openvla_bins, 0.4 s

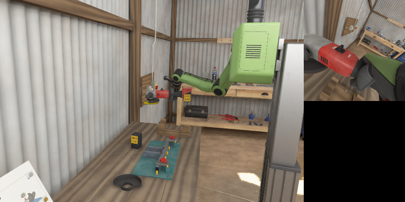R 140 -9 1738, -17 95 24, 16 -22 96, 3, tips 15 35 122, 21 59 123, 4 47 122, -12 53 120. Base. Camera 1405, 2 -98 -21

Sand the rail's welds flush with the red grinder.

129 104 123 127 128 128 0 128 128 128 128 128 128 128 128 128 128 128 128 128 128 128
